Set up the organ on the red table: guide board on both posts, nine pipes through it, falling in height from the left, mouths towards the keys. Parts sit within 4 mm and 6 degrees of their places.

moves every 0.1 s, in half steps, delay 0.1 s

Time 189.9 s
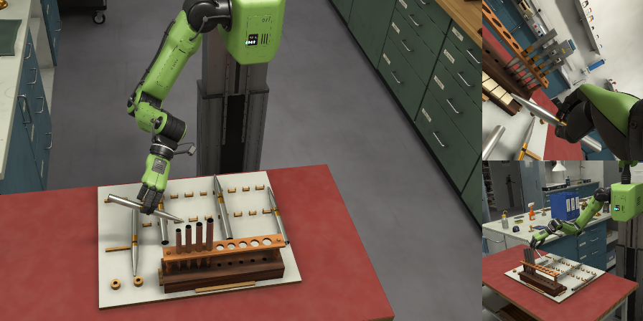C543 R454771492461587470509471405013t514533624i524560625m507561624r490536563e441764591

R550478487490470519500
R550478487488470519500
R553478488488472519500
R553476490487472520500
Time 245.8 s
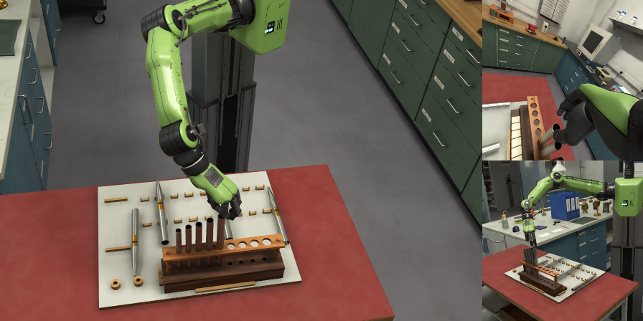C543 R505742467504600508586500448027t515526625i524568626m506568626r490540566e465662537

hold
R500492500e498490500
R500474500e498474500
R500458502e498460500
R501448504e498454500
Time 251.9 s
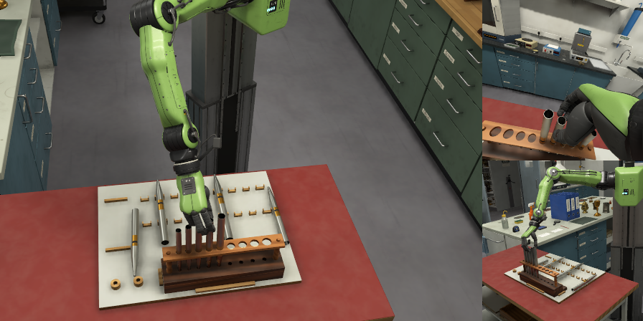C543 R497754466533594499499500400024t515527625i523566626m506566626r490540566e460655536

Rt500505500i500493500m500494500
Rt500505500i500493500m500494500
Rt500502499i500497499m500499499
Rt501507498i500497498m500498498r500500499
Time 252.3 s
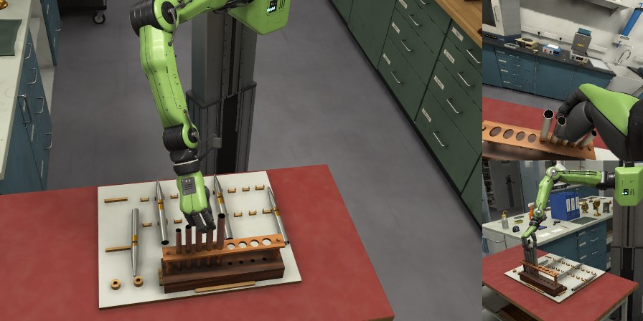C543 R497754466533594499499500400012t515532625i524559626m506559626r490540566e460655536

Rt501511496i499496497m500497497r500500497
Rt501510497i499496498m500496498
Rt501508498i499496499r500500497
Rt501507498r500500497
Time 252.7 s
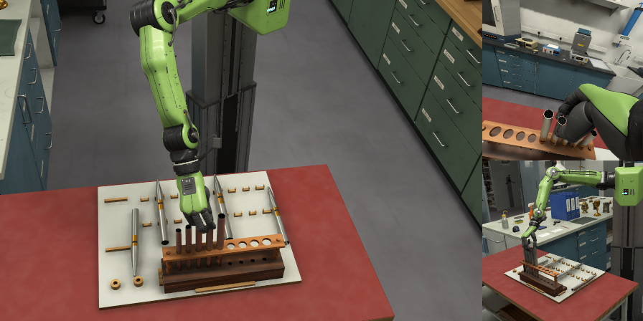C543 R497754466533594499499500400011t515533624i524558625m506559625r490540563e460655536

hold
Rr500500497
Rr500499500
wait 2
Rr500499501
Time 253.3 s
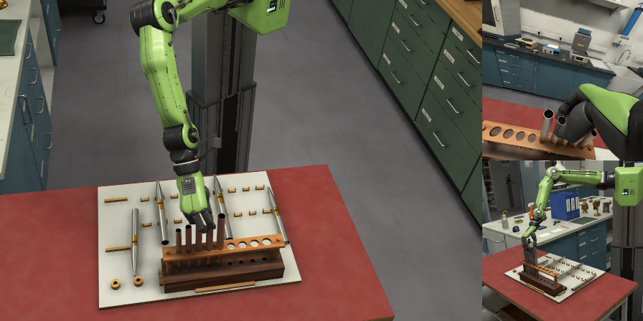C543 R497754466533594499499500400011t515533624i524558626m506559625r490539561e460655536

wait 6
R500500500500496502500
R500500500501492504500
R502500500500488508500
R504500499499484511500
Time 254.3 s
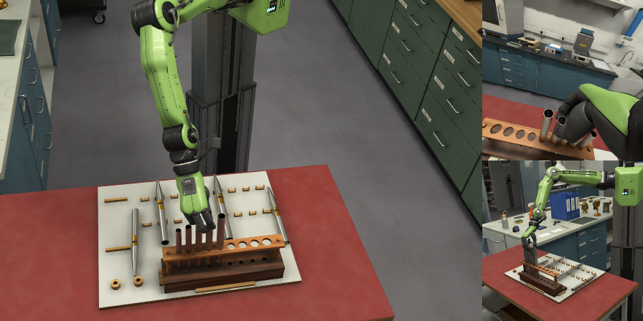C543 R497754466531595501502500400011t515533624i524558626m506559625r490538561e460655536

R504498499499480513500
R504498499497478513500
R504498499497478513500
R502500501497478513500
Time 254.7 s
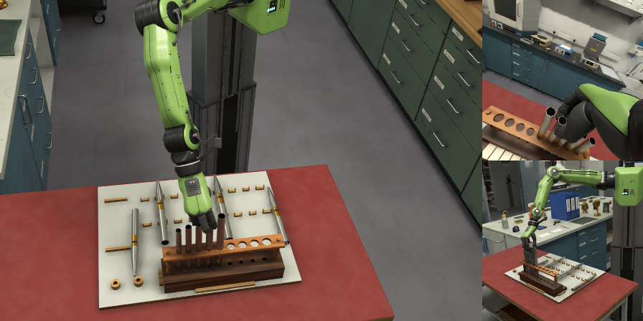C543 R497754466521598504517500401011t515533624i524558626m506559625r490538561e463654535

R502500501497482511500
R502498500498486509500
R502498500500490506500
R502500500499494504500
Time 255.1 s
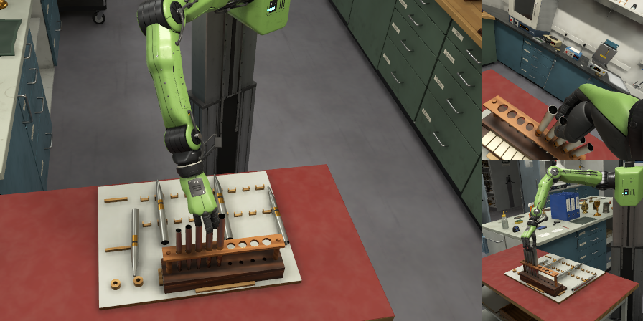C543 R497754466513599504529500404011t515533624i524558626m506559625r490538561e464654534

hold
R500500502498498500500
hold
R500500500500498500500
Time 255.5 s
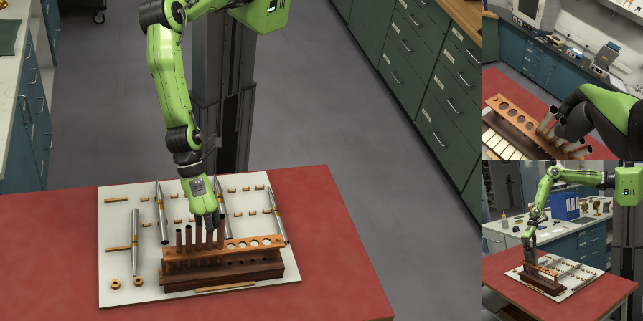C543 R497754466512599504531500405011t515533624i524558626m506559625r490538561e465654534

hold
hold
hold
hold
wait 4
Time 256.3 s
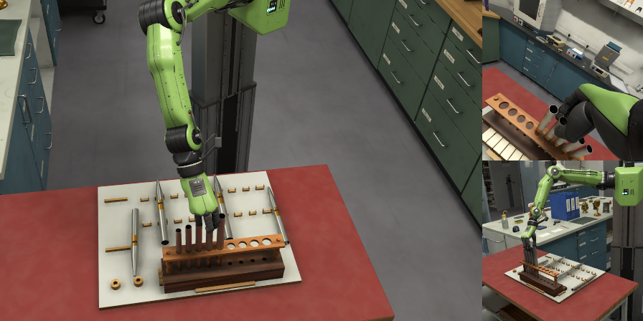C543 R497754466511599504532500405011t515533624i524558626m506559625r490538561e465654534

Rt500504499i500498499m500498499
Rt500501500i500499500m500499500
Rt500499500i500502500m500501500
Rt500497500i500503500m500503500
Rt500496500i500504500m500504500
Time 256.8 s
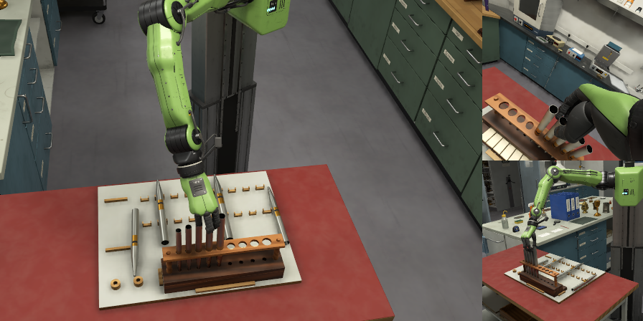C543 R497754466511599504532500405013t515531625i524559626m506560625r490538561e465654534

Rt500494500i500508500m500506500r500500501
Rt500497500r500501503
Ri500504500r500501504
Rr500501503
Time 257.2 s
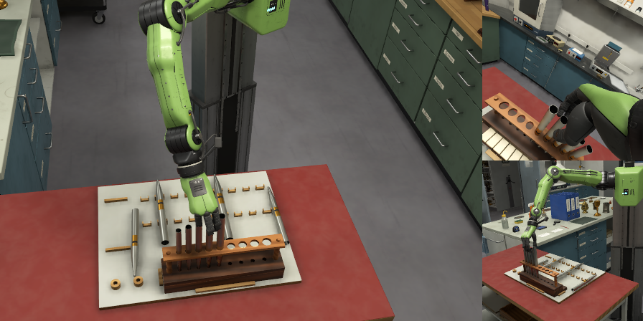C543 R497754466511599504532500405025t515526624i524567626m506566625r490539563e465654534

hold
Rr500501501
hold
R500498500
R500492500501500498500
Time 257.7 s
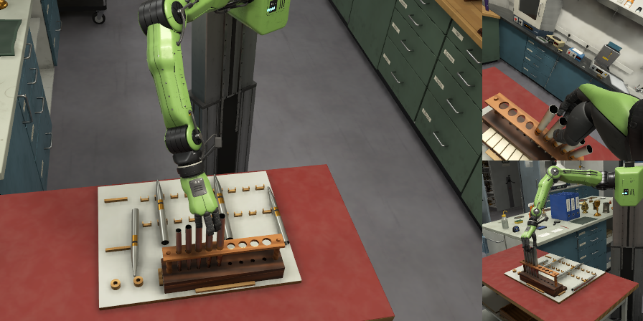C543 R497754466511599504532500405025t515526624i524567626m506567625r490540566e465654534

R500486500502500493500
R498476500503500489500
R496472499504500484500
R496470499506500484500
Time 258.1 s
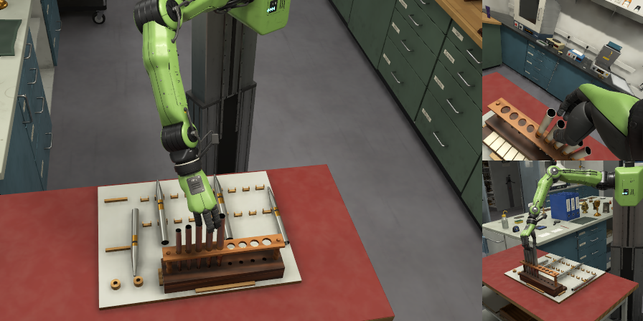C543 R497750466517598506532500405025t515526624i524567626m506567625r490540566e462653535

R489476499506506482500
R478488495504514483500
R470502495504522484500
R470510495503524487500
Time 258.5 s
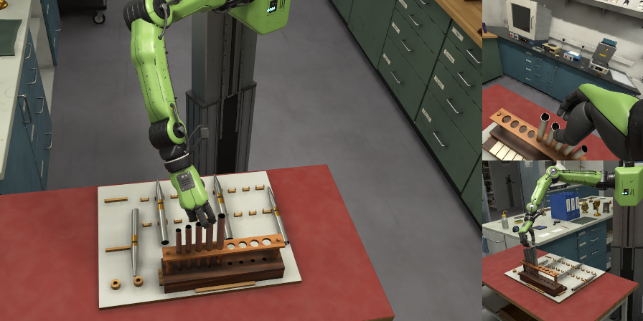C543 R495746465530595507525500403025t515526624i524567626m506567625r490540566e456655538

R478512495502522491500
R487512499500516494500
R494510501501512498500
hold
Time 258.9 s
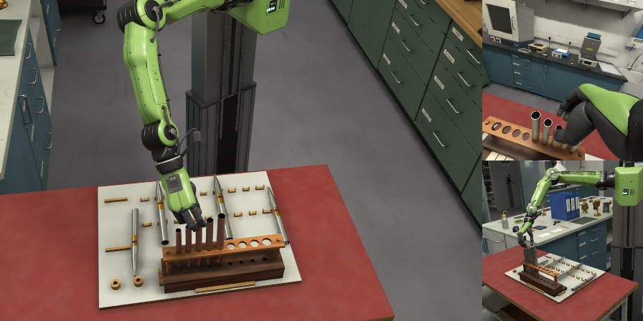C543 R490749465537593504511500401025t515526624i524567626m506567625r490540566e452658540

R500502500500502500500
hold
hold
hold
hold
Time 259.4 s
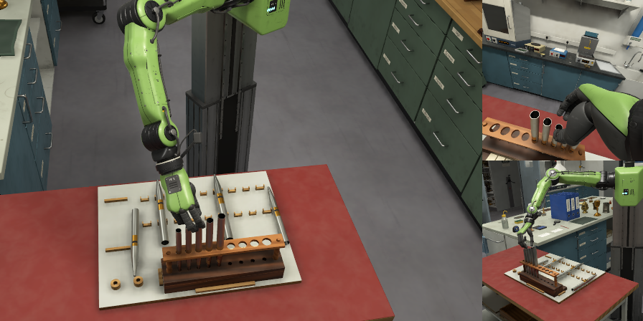C543 R490749465537593503509500400025t515526624i524567626m506567625r490540566e452658540

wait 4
R502506501499500504500
R502510501500500506500
R504514501500500508500
R504516501499500511500
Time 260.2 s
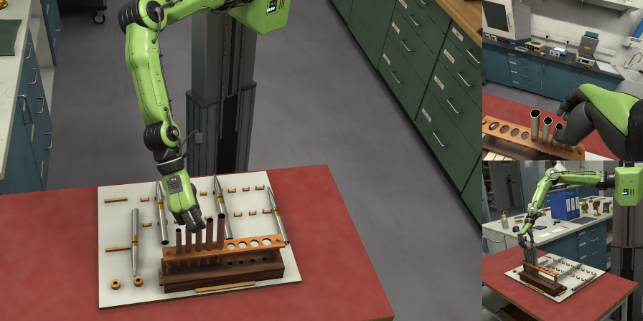C543 R490750465535594503509500400025t515526624i524567626m506567625r490540566e453658540

R502516501499500511500
R502516500499500511500
R502514500499500511500
R502514501498500509500
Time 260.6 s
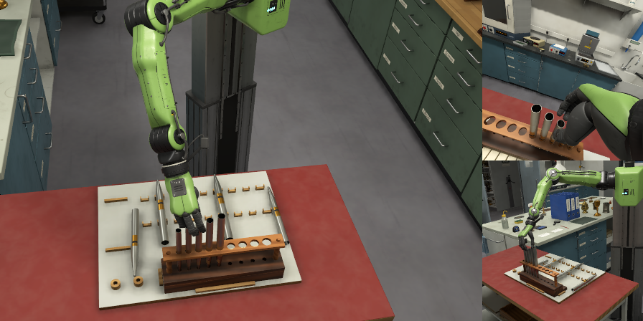C543 R491754465527596503509500400025t515526624i524567626m506567625r490540566e457657537

R500512502500500506500
hold
R500502500500500502500
hold
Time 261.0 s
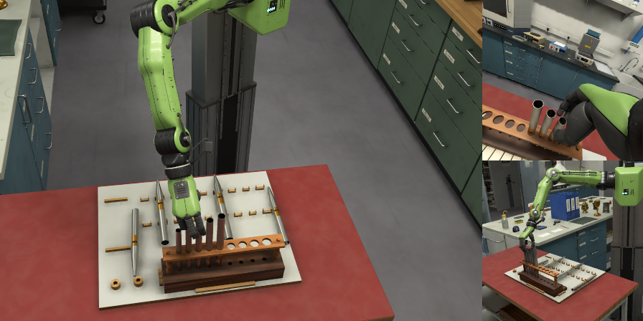C543 R491756465523597502509500400025t515526624i524567626m506567625r490540566e460657536

hold
hold
Rt500505500i499494500m500495500
hold
Rt500505500i500494500m500495500
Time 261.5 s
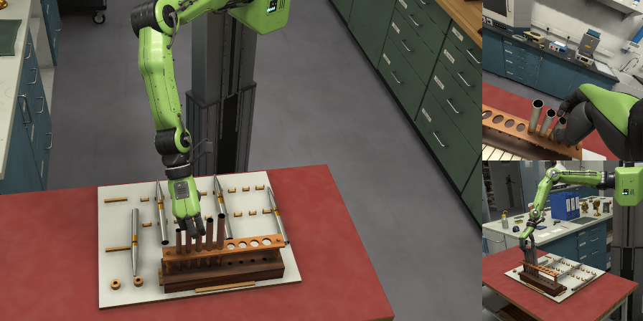C543 R491756465522597502509500400020t515529624i524564626m506564625r490540566e460657536

Rt500505500i500494500m500495500
Rt500504500i500494500m500495500
Ri500493500m500495500
Rt500503499i500498499m500499499
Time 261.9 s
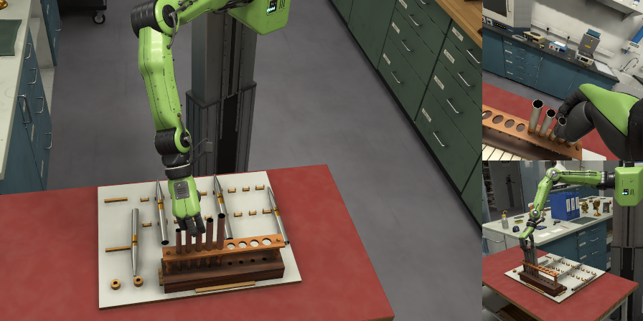C543 R491756465523597502509500400011t515532625i524558626m506559626r490540566e460657536

Rt501509497i499497498m500498498r500500498
Rt501511497i499497498m500497498r500500497
hold
Ri499495498m500495498r500500497
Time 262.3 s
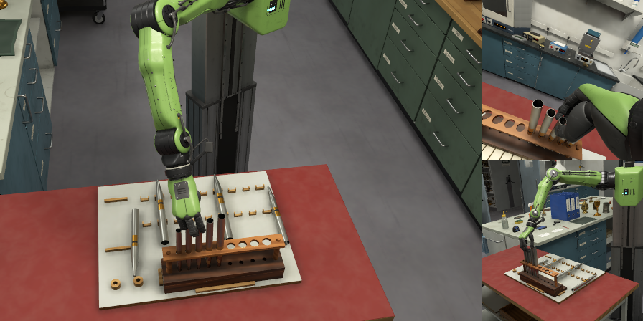C543 R491756465523597502509500400009t515534624i524558626m507559625r490540564e460657536

Rr500500497
hold
Rm499495498r500500497
hold
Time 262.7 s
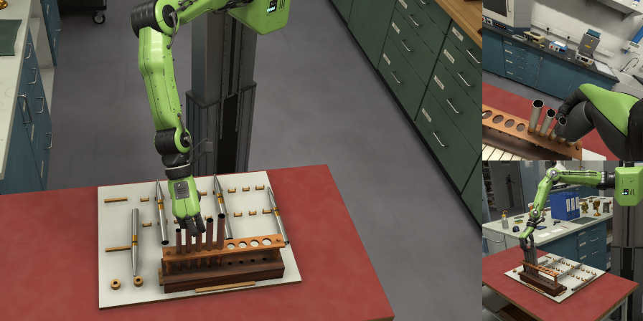C543 R491756465522597502509500400009t515534624i524557625m507559625r490540560e460657536

Rm500496499r499499501
Rr499499501
hold
Rr500499501
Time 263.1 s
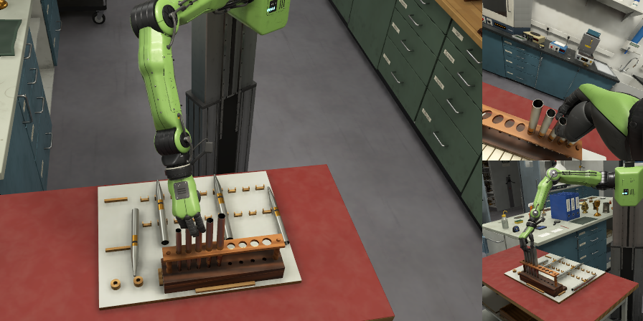C543 R491756465522597502509500400009t515534624i524557625m507559626r490540560e460657536

hold
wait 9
R502498500499496502500
R502498500499492504500
R502498500498486509500
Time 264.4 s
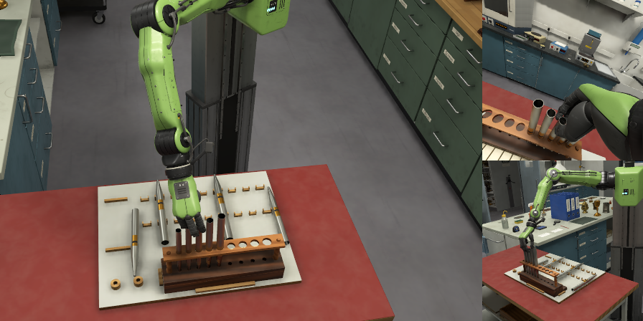C543 R491756465521598502511500401009t515534624i524557625m507559626r490539561e460657536

R504500501497482511500
R504500499497480513500
R504500499497480513500
R502498500497480511500
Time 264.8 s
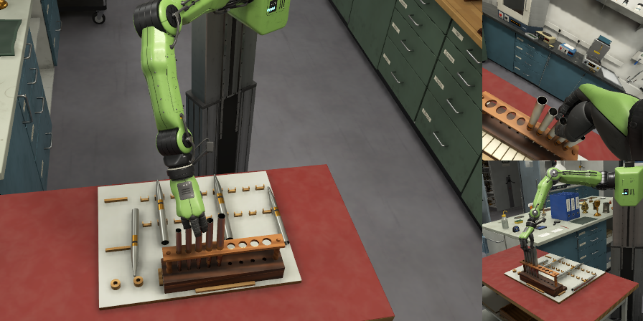C543 R491756465512599503524500403009t515534624i524557625m507559626r490539561e462656535

R502498501496484509500
R502500500498490507500
R502500500499494504500
R502500500499496502500
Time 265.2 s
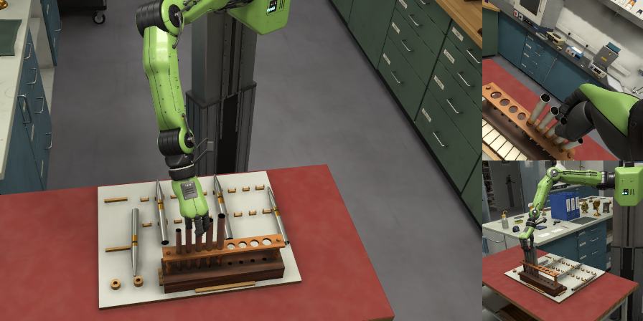C543 R491756465506600502533500406009t515534624i524557625m507559626r490539561e463656534

R500500502499496502500
R500500502
hold
hold
hold
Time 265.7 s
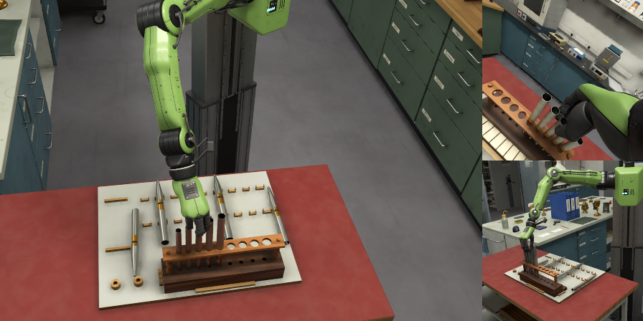C543 R491756465504600502536500407009t515534624i524557625m507559626r490539561e464656534

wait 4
Rt500505499i499498499m500498499
Rt500501500i500499500m500499500
Rt500499500i500501500m500501500
Rt500498500i500503500m500503500
Rt500496500i500504500m500504500
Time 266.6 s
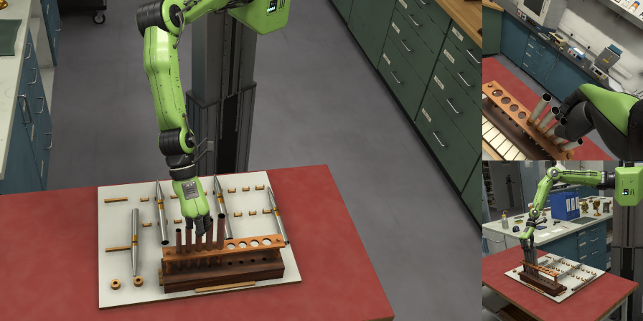C543 R491756465504600502535500407012t515532625i524558625m507560626r490539561e464656534

Rt500494500i500507500m500507500r500500501
Ri500506500m500505499r500501503
Rt500498499r500501504
hold
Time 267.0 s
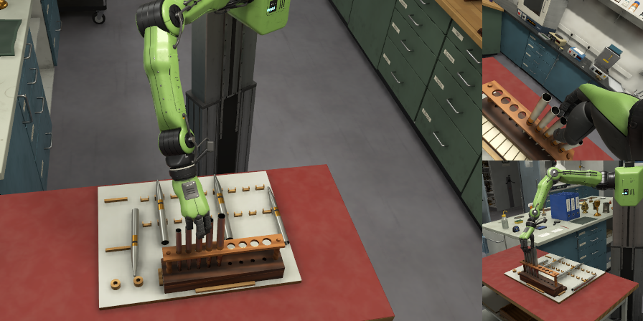C543 R491756465504600502535500407024t515527625i524565625m507567625r490539563e464656534

Rm499500500
Rr500501501
hold
R500496500
R500492500501500498500
R500486500502500493500
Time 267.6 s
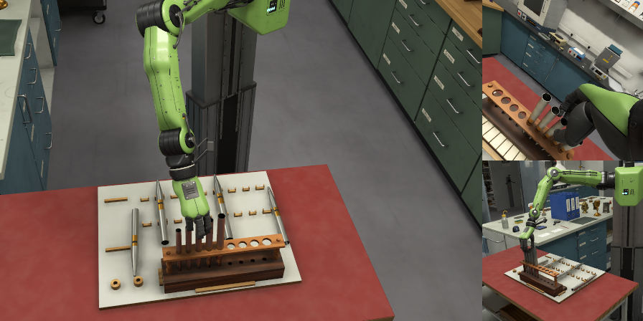C543 R491756465504600502536500407024t515527624i524566625m506567625r490540566e464656534

R498478500505500488500
R498472499506500484500
R496468499506500484500
R509464502506494484500
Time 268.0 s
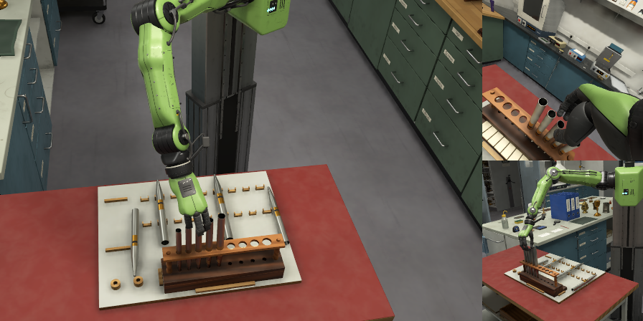C543 R491752465512599505536500407024t515527624i524566625m506567625r490540566e460655536

R531456507503484487500
R549450514500472492500
R559452522497466497500
R559460528496464499500
